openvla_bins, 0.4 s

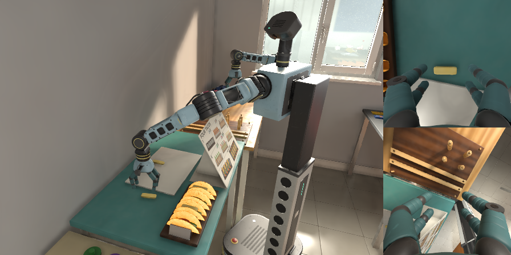R 283 -259 1724, -1 91 41, 100 -2 7, 53, tips 19 -35 131, 19 35 131, -19 35 131, -19 -35 131. L -205 254 1137, -1 92 39, -99 -7 13, 74, tips 19 46 131, 19 -44 132, -19 -45 132, -19 45 132. Base. Camera 1629, 1 -91 -42

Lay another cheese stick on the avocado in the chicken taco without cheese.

128 128 128 128 128 128 122 128 128 128 128 128 128 128 128 128 128 128 128 129 140 134 128 128 128 179 128 134 127 128 118 128 128 119 128 128 137 128 128 128 128
